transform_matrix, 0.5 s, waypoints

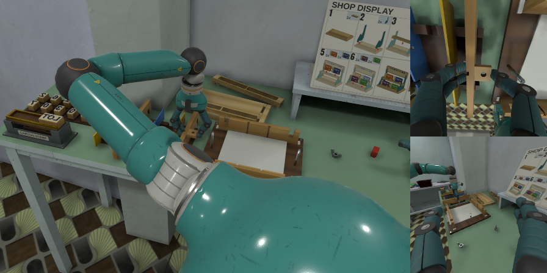R 456 -165 247, 35 93 -7, 94 -35 -1, 126, tips 0 -75 146, 12 74 147, -12 74 147. L 433 394 59, -1 0 -100, 15 -99 -1, 38, tips 0 28 145, 12 -27 146, -12 -27 147. Base. Camera -292 57 691, 72 29 -63, 40 -91 5
right matrix: 0.031 0.936 0.350 0.456 0.063 -0.352 0.934 -0.165 0.998 -0.007 -0.070 0.247; gripper: 0.126; thumb: 0.000 -0.075 0.146; index: 0.012 0.074 0.147; middle: -0.012 0.074 0.147
left matrix: 0.988 0.155 -0.011 0.433 0.155 -0.988 0.005 0.394 -0.010 -0.007 -1.000 0.059; gripper: 0.038; thumb: 0.000 0.028 0.145; index: 0.012 -0.027 0.146; middle: -0.012 -0.027 0.147
base: 0.000 0.000 0.000

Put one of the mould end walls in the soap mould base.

left matrix: 0.988 0.155 -0.009 0.435 0.155 -0.988 0.006 0.391 -0.008 -0.007 -1.000 0.122; gripper: 0.023; thumb: 0.000 0.010 0.139; index: 0.012 -0.013 0.142; middle: -0.012 -0.013 0.143
